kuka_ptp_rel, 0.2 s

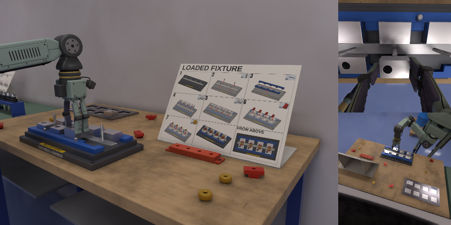R joints 99 105 -73 113 -69 99 -8, 549 -274 944, 0 0 -100, 42 -91 0, 60. Torso joints 596. Base. Camera 448 -1133 1164, 44 87 -22, 89 -46 -2

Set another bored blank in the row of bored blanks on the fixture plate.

PTP_REL {A1 0.13, A2 -0.67, A3 -0.94, A4 0.77, A5 -0.91, A6 -0.78, A7 0.21}
GRIP(49.8)
